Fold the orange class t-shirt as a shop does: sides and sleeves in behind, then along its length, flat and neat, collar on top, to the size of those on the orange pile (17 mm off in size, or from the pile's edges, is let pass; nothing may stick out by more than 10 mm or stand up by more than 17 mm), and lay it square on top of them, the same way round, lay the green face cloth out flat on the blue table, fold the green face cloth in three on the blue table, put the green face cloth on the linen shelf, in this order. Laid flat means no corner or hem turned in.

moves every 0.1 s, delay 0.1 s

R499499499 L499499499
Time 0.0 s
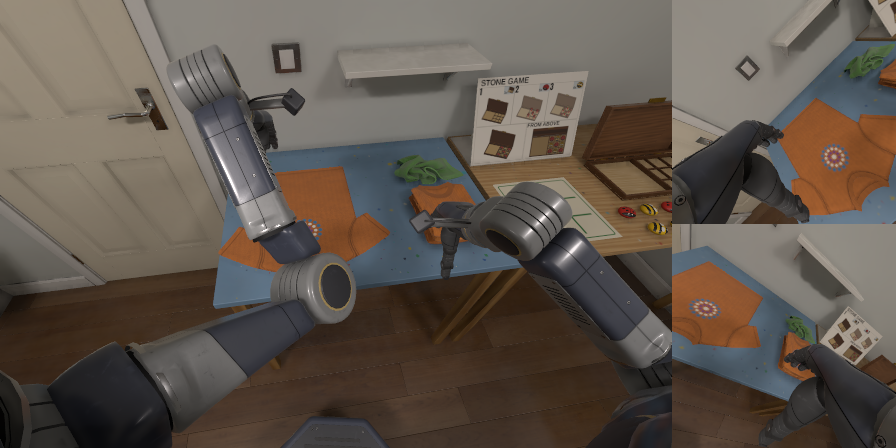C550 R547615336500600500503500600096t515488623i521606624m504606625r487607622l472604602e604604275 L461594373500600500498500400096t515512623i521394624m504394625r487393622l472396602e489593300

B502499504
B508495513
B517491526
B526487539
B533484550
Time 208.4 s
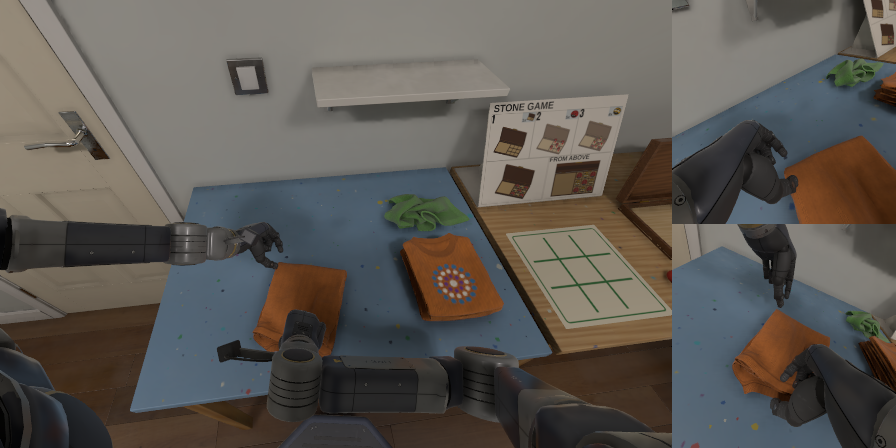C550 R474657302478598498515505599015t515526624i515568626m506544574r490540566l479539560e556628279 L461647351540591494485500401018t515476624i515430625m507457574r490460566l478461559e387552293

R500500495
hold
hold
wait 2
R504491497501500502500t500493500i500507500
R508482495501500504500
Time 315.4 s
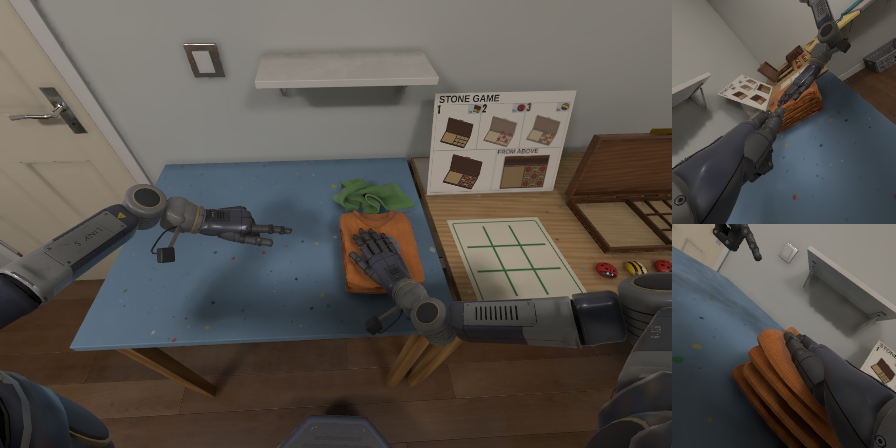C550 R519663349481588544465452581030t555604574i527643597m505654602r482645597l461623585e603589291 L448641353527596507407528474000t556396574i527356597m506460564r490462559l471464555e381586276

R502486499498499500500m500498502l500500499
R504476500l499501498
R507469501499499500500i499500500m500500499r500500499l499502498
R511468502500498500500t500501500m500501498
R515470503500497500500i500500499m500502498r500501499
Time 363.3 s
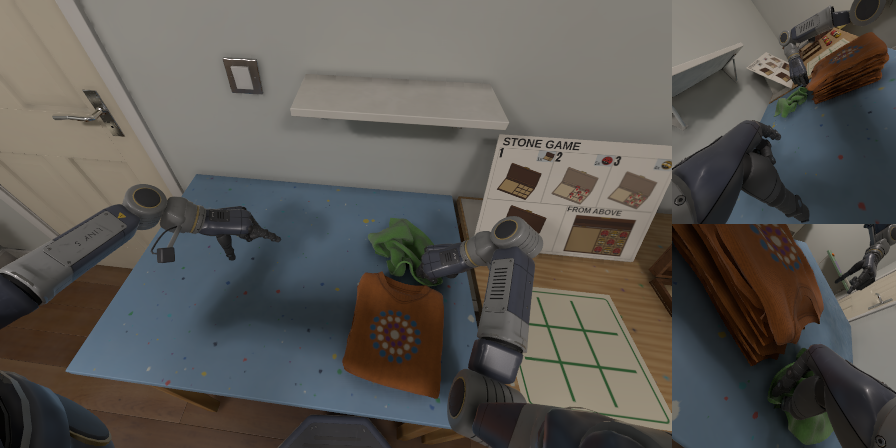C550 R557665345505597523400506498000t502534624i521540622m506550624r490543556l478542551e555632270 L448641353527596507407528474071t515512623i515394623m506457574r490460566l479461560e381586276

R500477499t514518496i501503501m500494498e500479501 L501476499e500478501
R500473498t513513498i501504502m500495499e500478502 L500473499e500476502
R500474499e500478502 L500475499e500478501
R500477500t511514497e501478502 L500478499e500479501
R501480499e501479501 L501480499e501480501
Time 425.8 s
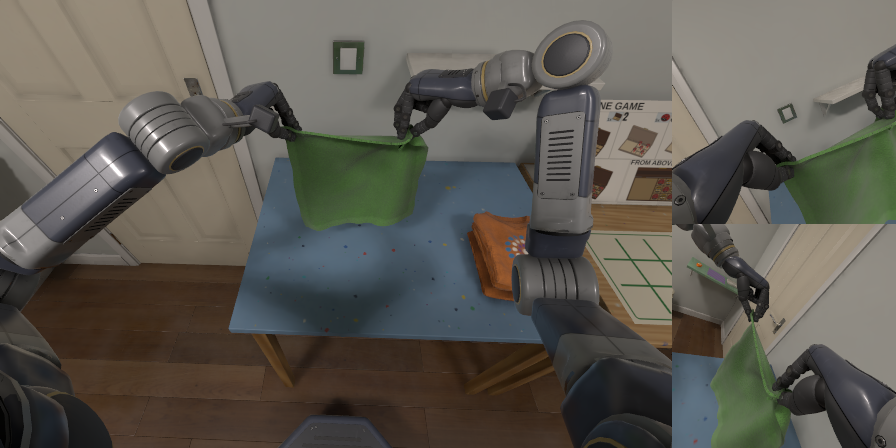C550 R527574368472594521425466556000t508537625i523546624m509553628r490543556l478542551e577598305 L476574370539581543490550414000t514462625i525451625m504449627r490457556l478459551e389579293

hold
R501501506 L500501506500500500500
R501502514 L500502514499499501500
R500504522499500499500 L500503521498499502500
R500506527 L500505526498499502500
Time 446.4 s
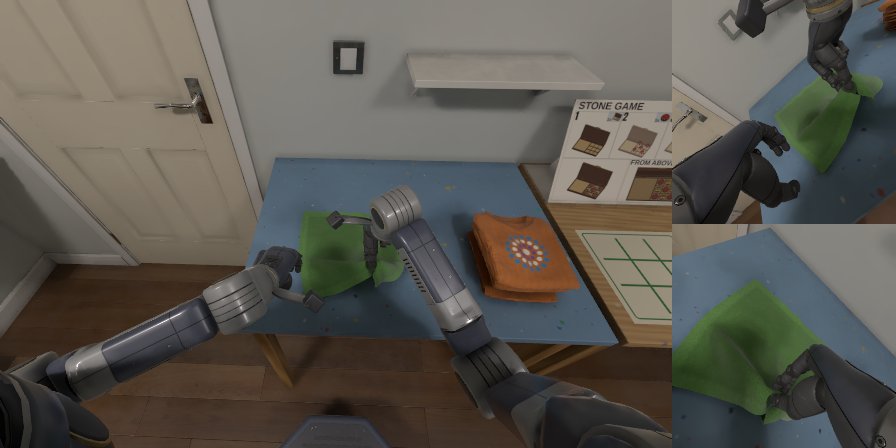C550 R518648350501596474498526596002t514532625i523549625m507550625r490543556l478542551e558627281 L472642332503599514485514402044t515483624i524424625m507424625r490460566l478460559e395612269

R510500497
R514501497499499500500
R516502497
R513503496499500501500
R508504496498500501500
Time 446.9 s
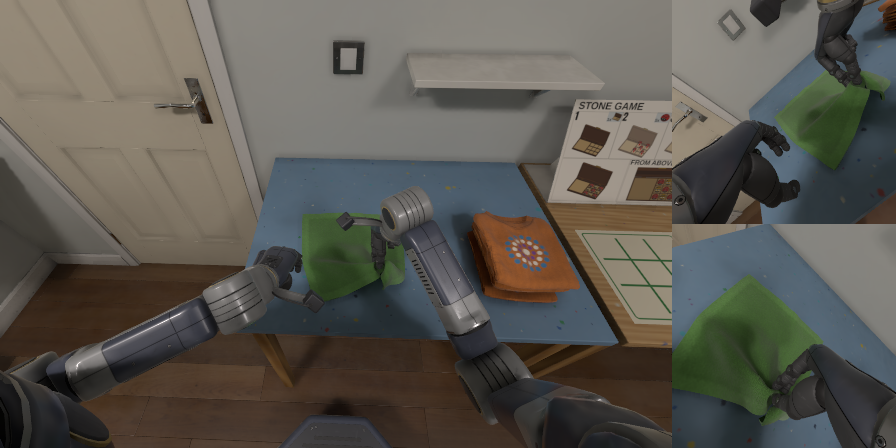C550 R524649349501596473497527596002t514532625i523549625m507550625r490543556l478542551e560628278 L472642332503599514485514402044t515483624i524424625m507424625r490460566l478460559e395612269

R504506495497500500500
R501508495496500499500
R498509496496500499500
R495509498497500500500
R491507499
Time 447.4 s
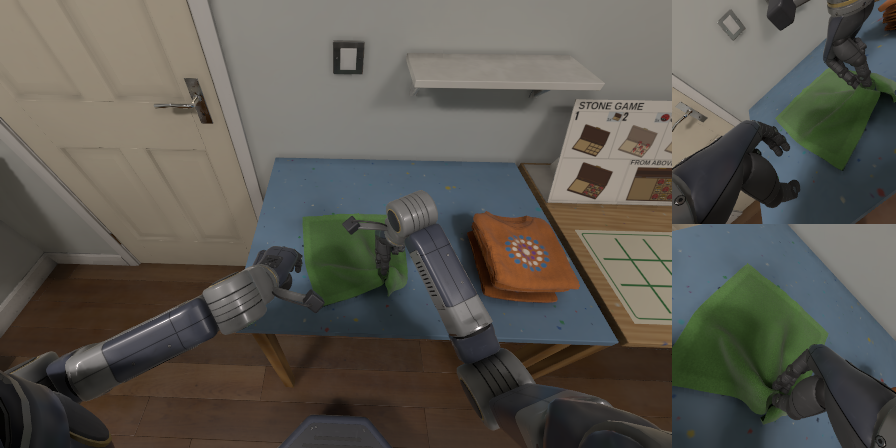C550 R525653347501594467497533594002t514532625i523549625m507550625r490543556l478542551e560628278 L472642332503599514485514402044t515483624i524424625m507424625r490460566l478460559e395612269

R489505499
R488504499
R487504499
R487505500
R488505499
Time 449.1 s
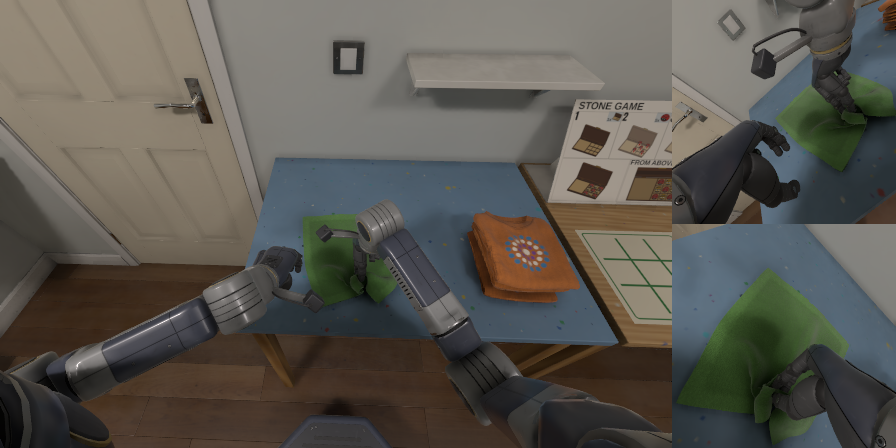C550 R512659347501594466497534594010t515533624i524557626m507559625r490542560l479540555e556628280 L472642332503599514485514402044t515483624i524424625m507424625r490460566l478460559e395612269

Rt500489500i500517499
Rt500495500i500506499m500504500r500500502l500499502
Rt500499500r500500502l500500501
Rr500500502
Rr500500502
hold
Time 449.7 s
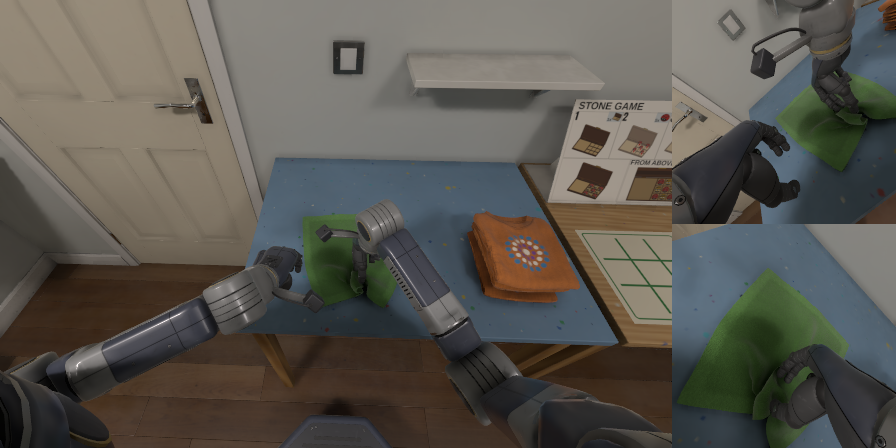C550 R512659347501594466497534594032t515523624i524570625m507570625r490540566l479539559e556628280 L472642332503599514485514402044t515483624i524424625m507424625r490460566l478460559e395612269

Rr500499501
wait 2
R501492498501500500500
R502485497503500500500
R504480495505500500500
R506479493506500500500
R508481493507498500500
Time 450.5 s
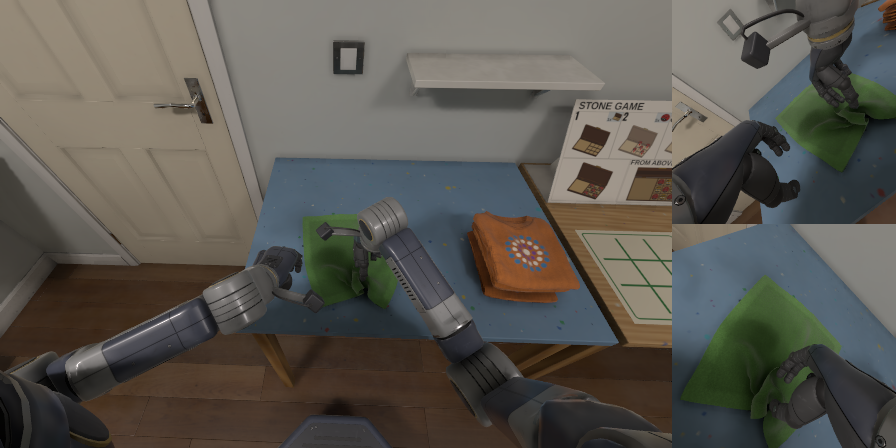C550 R513652346501596471497529596032t515523624i524570625m507570625r490540566l479539559e557628278 L472642332503599514485514402044t515483624i524424625m507424625r490460566l478460559e395612269

R509485493507496501500
R512488491507494501500e508506485
R514489490508492501500
R516490488508489502500
R517492487507487502500
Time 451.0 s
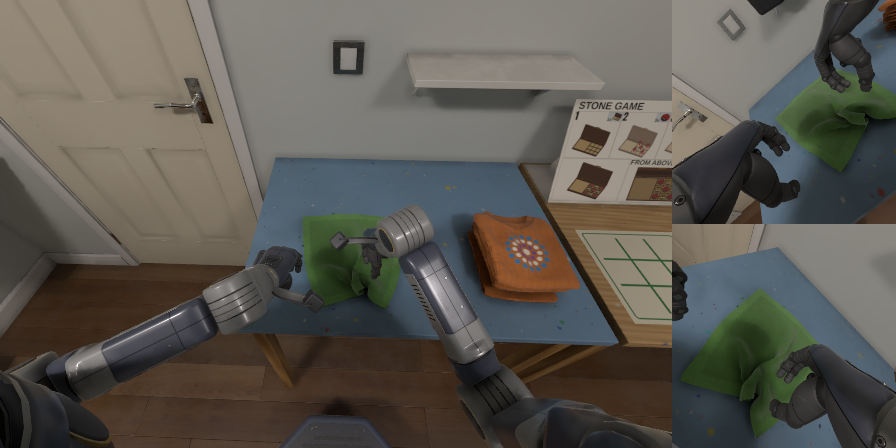C550 R520645342501599485486515598032t515523624i524570625m507570625r490540566l479539559e560632267 L472642332503599514485514402044t515483624i524424625m507424625r490460566l478460559e395612269

R519494487507486501500
R518496488507486501500
R516498490506488502500
R512499493505491501500
R507499496503495500500
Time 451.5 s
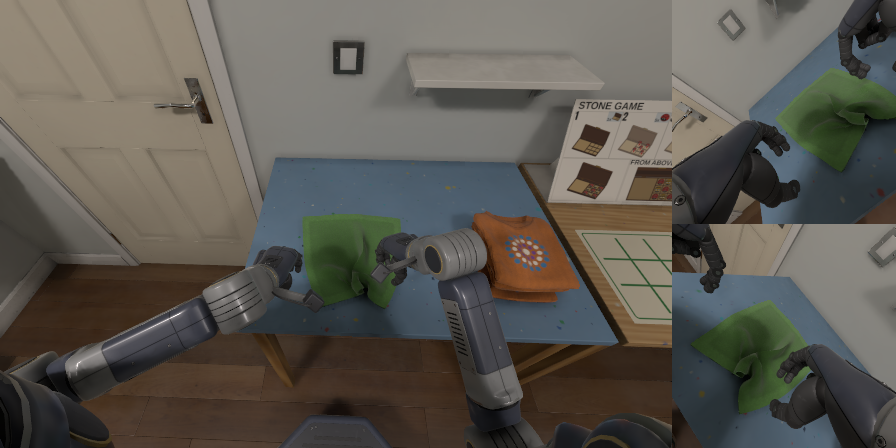C550 R529642337500600498462501593032t515523624i524570625m507570625r490540566l479539559e558635254 L472642332503599514485514402044t515483624i524424625m507424625r490460566l478460559e395612270

hold
R500500499
hold
hold
hold
R500500496498499501500 L503499497497504500500
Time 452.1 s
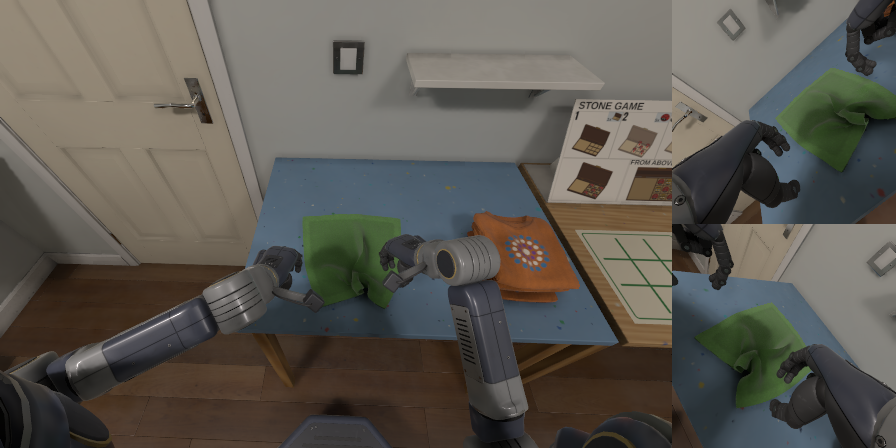C550 R530642337500600500460500592032t515523624i524570625m507570625r490540566l479539559e558636253 L472642332503599514485514402044t515483624i524424625m507424625r490460566l478460559e395612270

R499500493496498501500 L505500496494508500500
R499501491494497501500 L506501495491510500500
R499502489493496501500 L508503494489512500500
R499504489493496502500 L509504494489512499500
R498505489493496502500 L509504494490512499500
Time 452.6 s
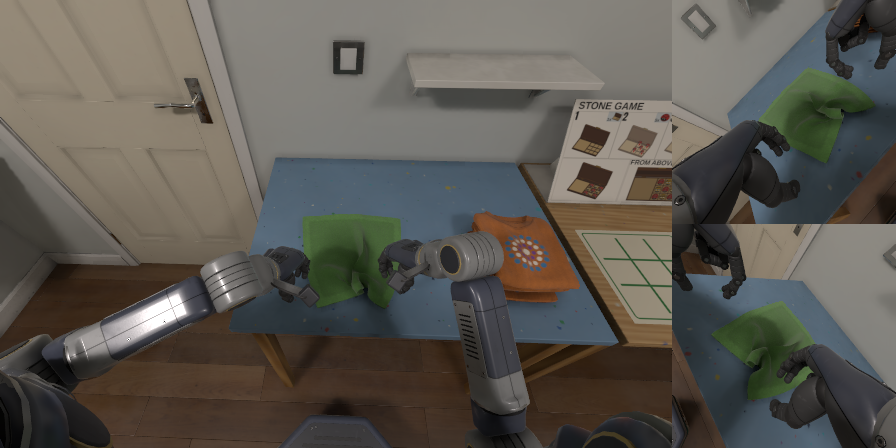C550 R529644331498599489454509588032t515523624i524570625m507570625r490540566l479539559e559635255 L476643329504600496466498406044t515483624i524424625m507424625r490460566l478460559e394608275

R498506490494496501500 L509505494491511500500
R499507492495497501500 L509507495492510500500
R499508493496497501500 L508508495493508499500
R498508494496497501500 L508509496495507499500
R498509495497497501500 L508510497496507500500
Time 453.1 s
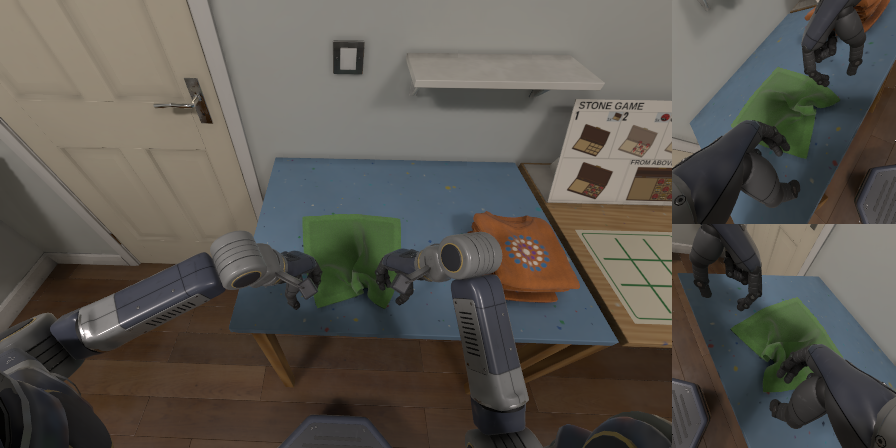C550 R528648327497598479448516584032t515523624i524570625m507570625r490540566l479539559e559635254 L481647326503598481450485415044t515483624i524424625m507424625r490460566l478460559e395605281

R498510496498497500500 L508510497497506500500
R499511498499497500500 L507511498499504500500e504499505
R498513499500497500500 L507513498499503500500
R498515499 L506516499500503500500
R499517499500498500500 L506517499
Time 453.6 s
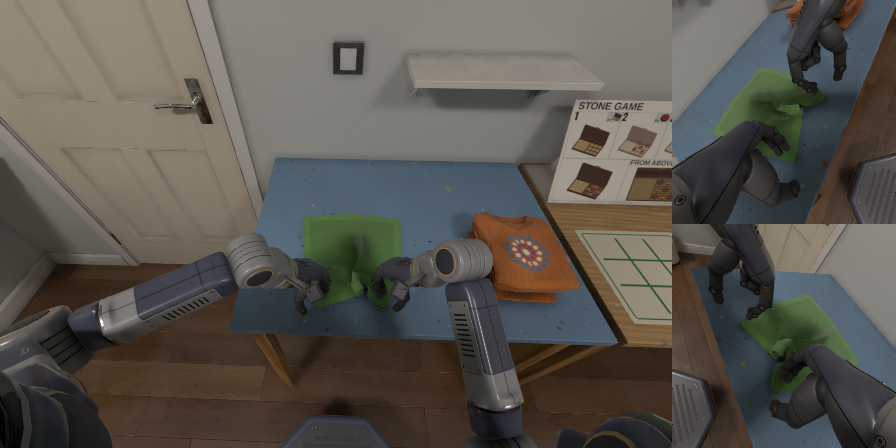C550 R527655326498597477444518581032t515523624i524570625m507570625r490540566l479539559e557636251 L484655325501597478443482420044t515483624i524424625m507424625r490460566l478460559e397606283

R499515499 L505514499500501500500
R499511499501499500500 L503510500500501500500
R500505499 L502506499
R500501499
R500500499500500500500
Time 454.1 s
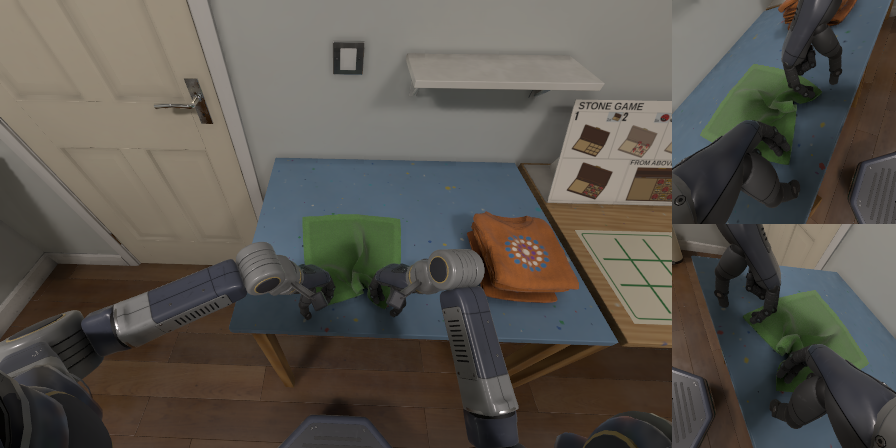C550 R526660326499597478443517580032t515523624i524570625m507570625r490540566l479539559e556636249 L486660325501597477441482421044t515483624i524424625m507424625r490460566l478460559e399608283

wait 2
L500500499
R500501499 L500501499
R500502498 L500501499
R500502498 L500501498
R501502499 L500502498
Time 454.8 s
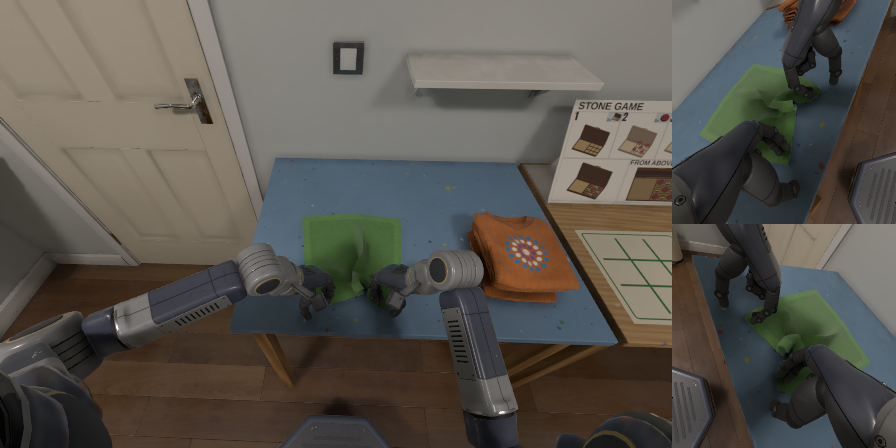C550 R526661326499597477442518580032t515523624i524570625m507570625r490540566l479539559e556636248 L486660325501597478441482421044t515483624i524424625m507424625r490460566l478460559e399608282

R501502499
hold
hold
L500500499
R502501498500501500500m499500500 L498500499500499500500
R504502497500502500500 L497500499
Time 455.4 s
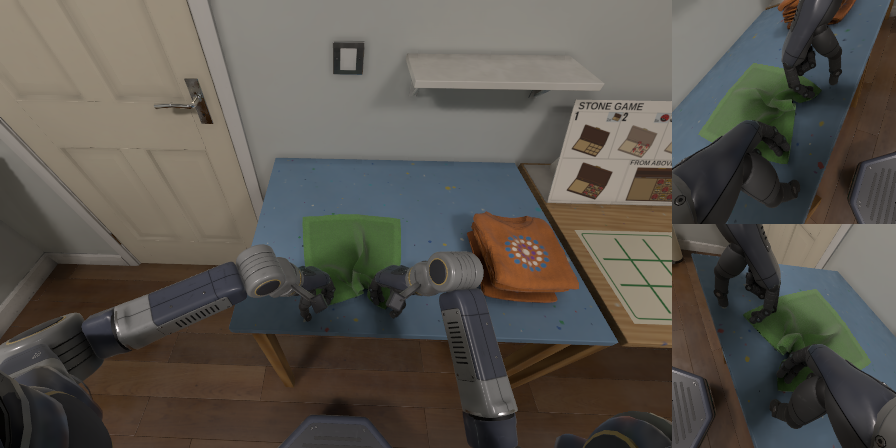C550 R527662326498597478443517580032t515523624i524570625m507570625r490540566l479539559e555636248 L486661325501597478442482421044t515483624i524424625m507424625r490460566l478460559e398609282

R506502497500502500500 L495501498500498500500m499499500
R507501497500503500500m500501501 L493501498500497500500
R508501497500504500500 L493500498500496500500
R508501497499503500500 L493500498500496501500m500500501
R509501497499503500500 L493501498500497501500m500500501
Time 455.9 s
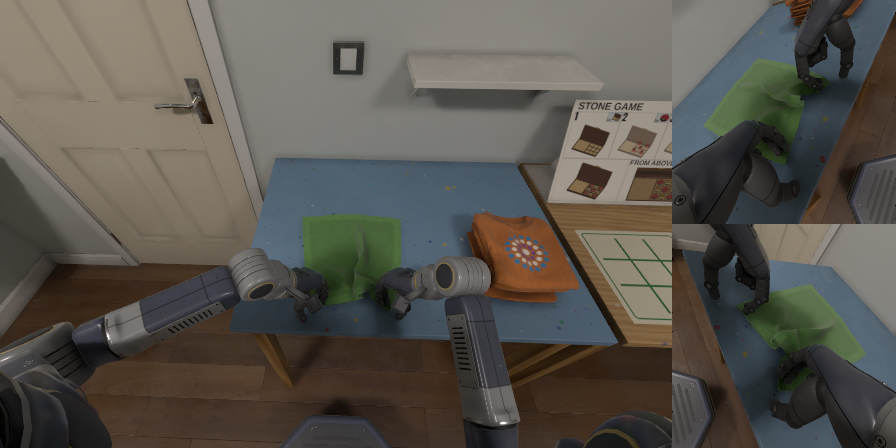C550 R530662325497597478447517583031t515523624i524570625m506569625r490540566l479539559e554636245 L482661324502598478447482417044t515483624i524424625m506424625r490460566l478460559e397609279

R509501497500503500500m500502501 L493501498500497500500
R508502497500504499500m500502501 L492501497500496500500
R508502497500504499500m500502502 L492501497500496500500
R509501497499503500500m500502502 L493501498500497500500
R509501497499503500500 L493501498500497500500
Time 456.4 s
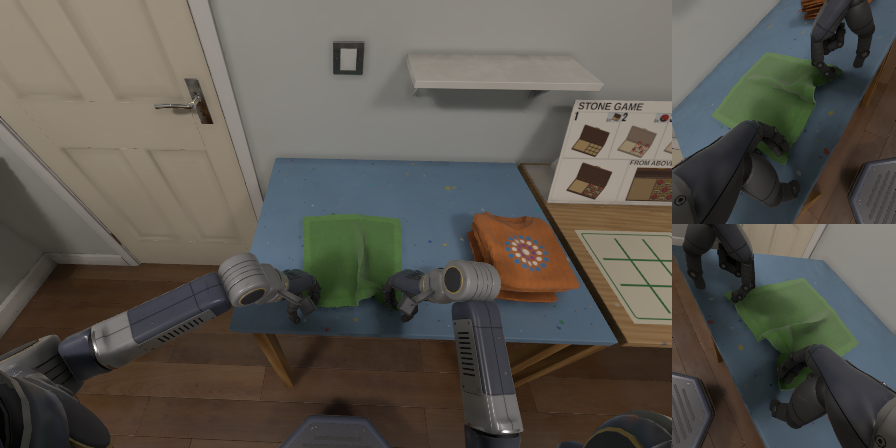C550 R534662324496598478453517586032t515523624i524570625m506570625r490540566l479539559e552636243 L478661324504598479452483414043t515483624i524424625m506424625r490460566l478460559e394610274

R509502497500504500500 L493502498499497501500
R508502497500504500500m499502501 L493501498499496501500
R508502497499503499500 L492501498500496500500m500498501
R509502497499503499500m499503501 L492501498500497500500
R509501497499504500500 L493501498500497501500
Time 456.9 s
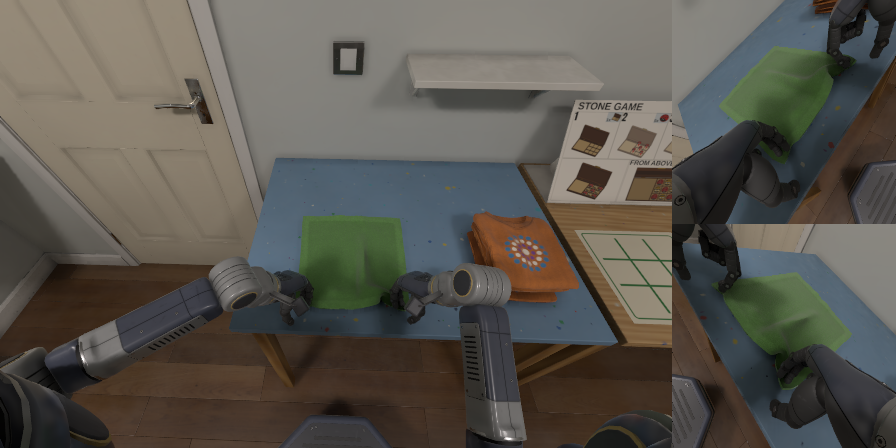C550 R538662323495598479458517589032t515523624i524570625m506570625r490540566l479539559e551636241 L474661323506598479457484411044t515483624i524424625m506424625r490460566l478460559e393610270

R508502497499504500500 L494502498499497501500
R506502497 L495502498499497500500
R505502498 L495502499
R503502498500501500500m500502501
R502502499m500501501
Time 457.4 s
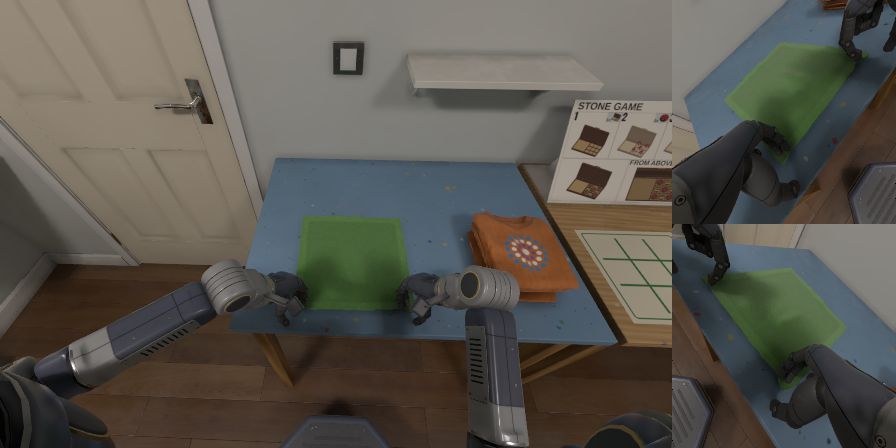C550 R540662323494598479461517591032t515523624i524570625m506571625r490540566l479539559e550636240 L472661323506598479460484410044t515483624i524424625m507423625r490460566l478460559e392610267

hold
hold
R501496499t500496500i500504500m500506501 L499496499m499500500
R501490499 L499489499t500495500i500502500m499503500l501500500
R501483499m500506500 L501483499t500498500m500503499
R500479499500501499500m500500499 L501480499500499501500t500494499i500503500m500504499
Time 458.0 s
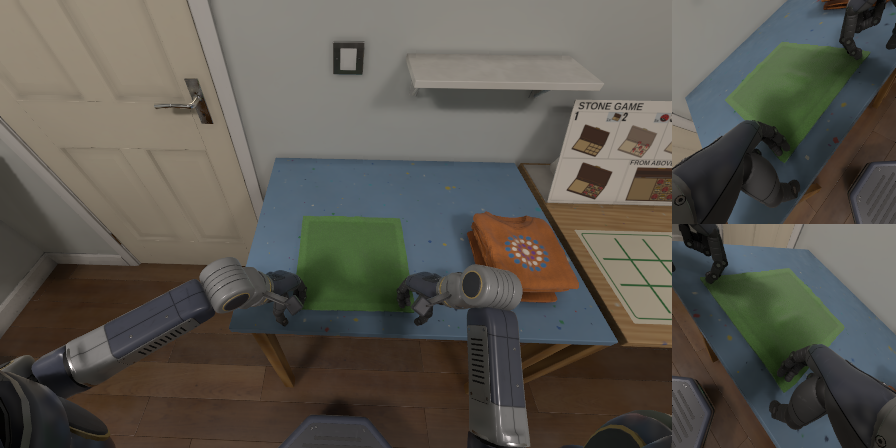C550 R541659322494598479462517591039t515520624i524574625m506576626r490540566l479539559e551636241 L472658323506598479461483410041t515481624i524425625m506425626r490460566l479460559e391609268

R500479501501503499500 L501479501502497501500t500501500i500501500m501500500
R500481503503505499500 L502481503504495501500
R501482505506508497500m500499500 L502482505506493503500i500499500m500499500
R500483506507511496500m500499500 L502484506507491504500
R500486507507512496500 L503486507508489504500
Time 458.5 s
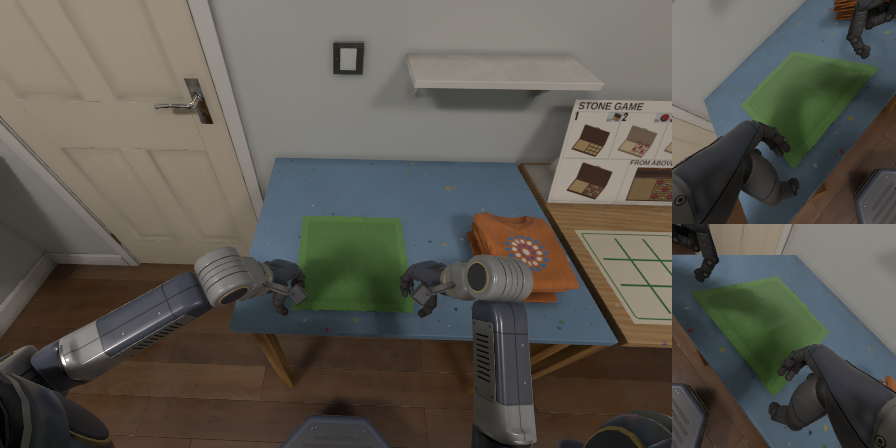C550 R541648325496599486472512595040t515520624i524574625m506575625r490540566l479539559e553636243 L472648325504599486470488405040t515481624i524426625m507426625r490460566l479460559e393609272

R500489507508513496500 L503488507508489504500
R500491506508511496500 L503492506507490504500
R500493504506508497500 L502494505506492503500
R500497502503505498500 L501497502504496501500
L500499500
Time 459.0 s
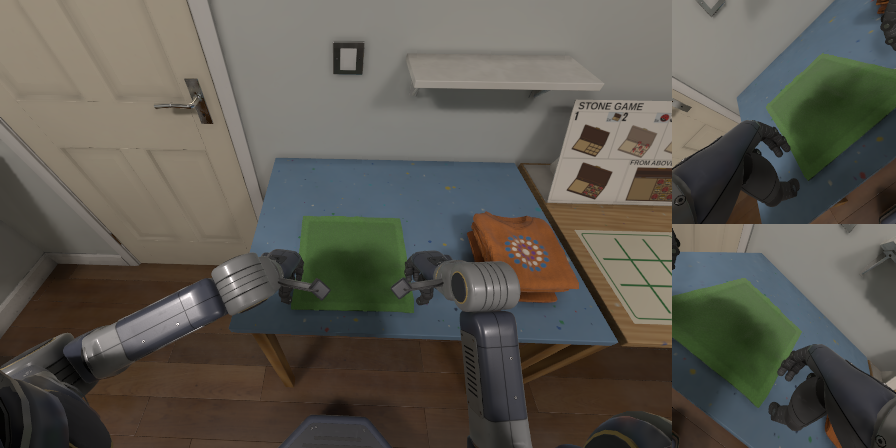C550 R541643329500600498492502600040t515520624i524574625m506574625r490540566l479539559e552636241 L473643329499600499488499401040t515481624i524426625m506426625r490460566l479460559e399612276

hold
hold
hold
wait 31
R500503501 L501504501500499500500e501499504
R499508502501501501500 L502508504
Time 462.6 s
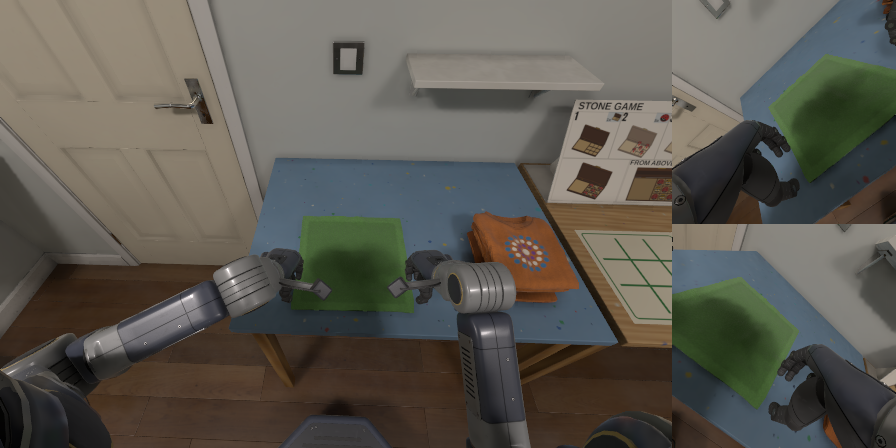C550 R541643329501600499492501600040t515520624i524574625m506574625r490540566l479539559e552636241 L473643329499600500488500401040t515481624i524426625m506426625r490460566l479460559e398612277

R498512504501502501500 L503512506500498500500
R498515504501503500500 L504515506500497500500
R498516504 L504516505
R498516503501502501500 L503517504501498500500
R499517502 L501517503
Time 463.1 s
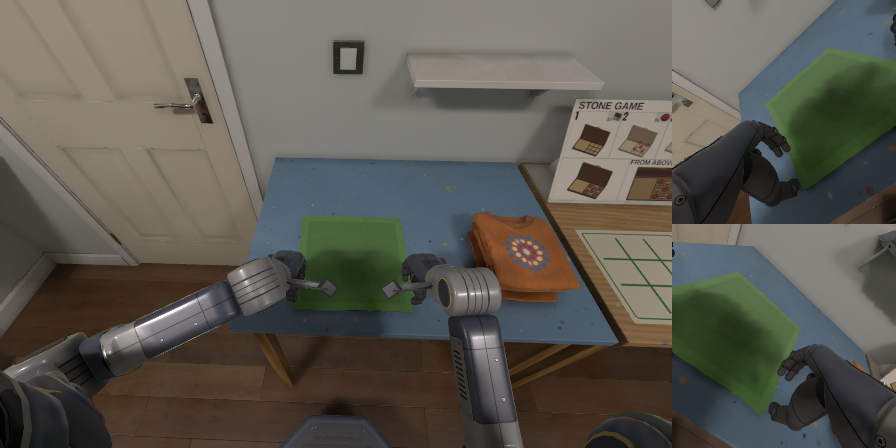C550 R540651332500600500496500600040t515520624i524574625m506574625r490540566l479539559e550636237 L475651333499600499492499400040t515481624i524426625m506426625r490460566l479460559e401615276

R499517501 L501517502
R499516501 L501516501
R499515501 L501515501
R500512500 L501512500
R500509499 L501508499
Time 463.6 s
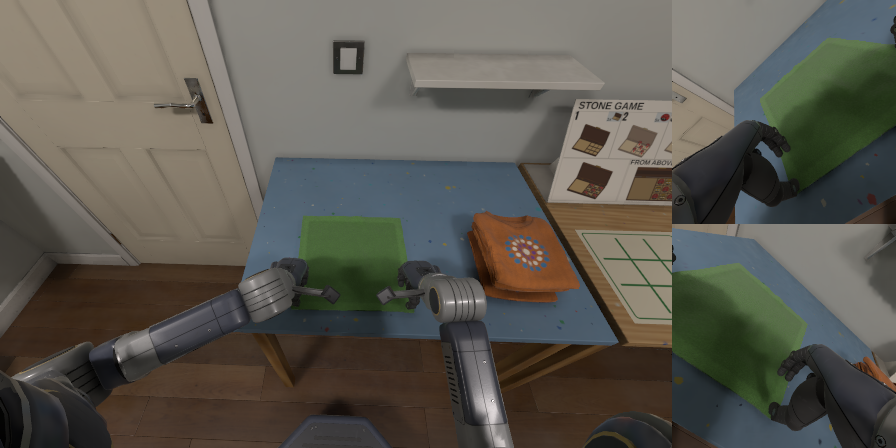C550 R539660333499600500497500600040t515520624i524574625m506574625r490540566l479539559e548635234 L475660334499600500493500400040t515481624i524426625m506426625r490460566l479460559e402616274

R500504499 L500504499e498498501
hold
hold
hold
R501501499 L500500499
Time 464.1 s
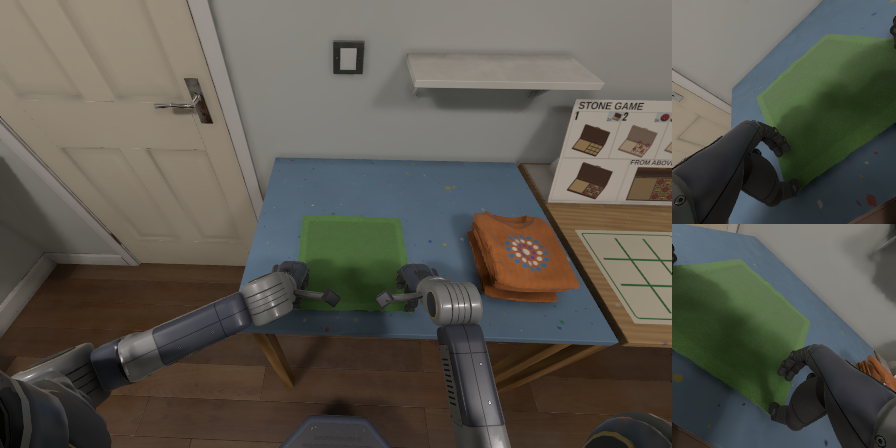C550 R539662333499600500497500600040t515520624i524574625m506574625r490540566l479539559e547635233 L475662334499600500493500400040t515481624i524426625m506426625r490460566l479460559e402616274

R501502499 L500501499
R500503499 L500502499
R500504499 L500502499
R500504499 L500503499
R500504499 L500504499
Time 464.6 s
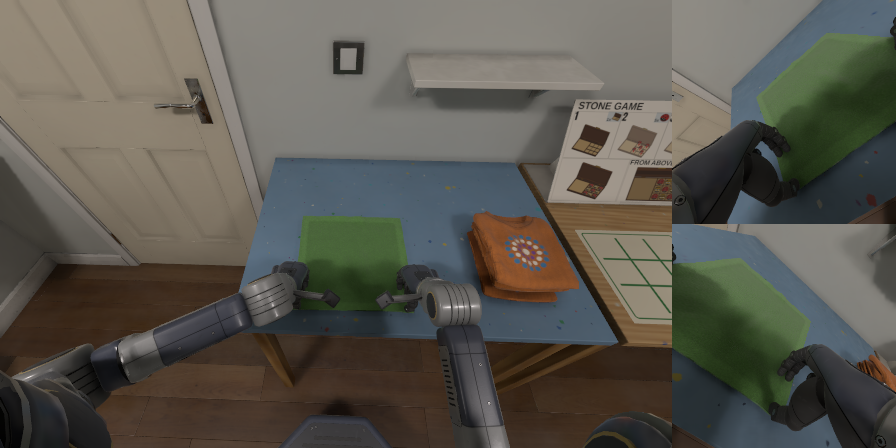C550 R539663333499600501497499600040t515519624i524574625m506574625r490540566l479539559e547635233 L475663334500600501493500400040t515481624i524426625m506426625r490460566l479460559e402616274

hold
Rt500500501i499501501 Lm500500501
R500504499
hold
Li500500501
R500504500t500506500i500494500m500496500 L500504500t500495500i500504500m500505500
R500504501 L501503501
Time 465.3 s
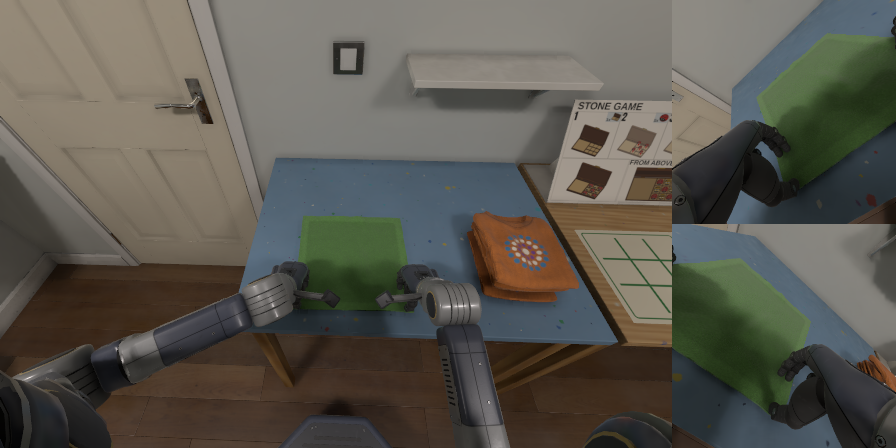C550 R539663334499600501497499600039t515519625i523573626m506574625r490540566l479539559e547635234 L475663335500600501493501400039t515481624i524426626m506426625r490460566l479460559e402616274

R500504502i500494499m500495500 L501503502i500505500m500505500
R500504502t500507499i500493499m500496500 L501504503t500496500i500505500m500505500
R500504502m500496501 L500503502t500496500i500504500m500505500
R500504502t501506499m500496500 L500503502i500505500m500504500
R500503502t501505500i500496500m500496500 L500503503t500496500m500505500
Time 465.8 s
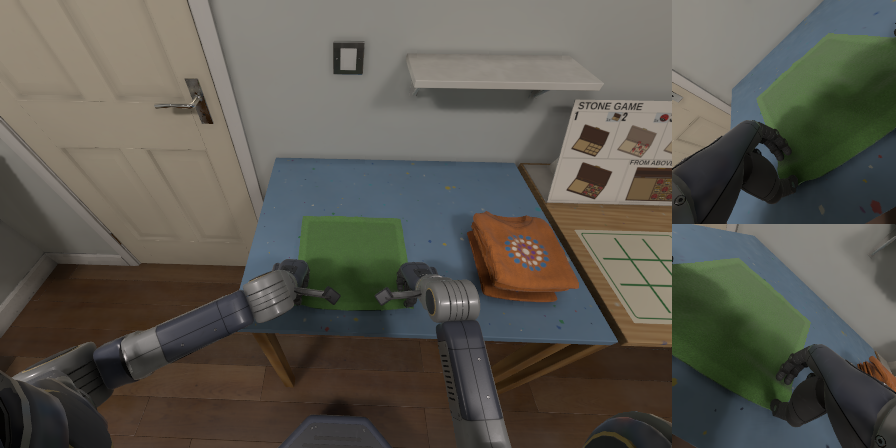C550 R539663335499600501497499600025t514526624i523565625m506566625r490540566l479539559e548636235 L475663336500600501493501400027t515475624i524433625m506434625r490460566l479460559e402616275

R500504502m500495500 L500503503t500496500i500504500m500504500
R500504503t500504500i500497500 L501504502t500495500i500504500m500504500
R500504503t500501500i500497501m500496501 L501503502t500495500i500504500m500504500
R500504502i500497500m500495500 L500503503t500495500i500504501m500504501
R500504502i500497500m500496500 L500504503t501494500i500504501m500504501
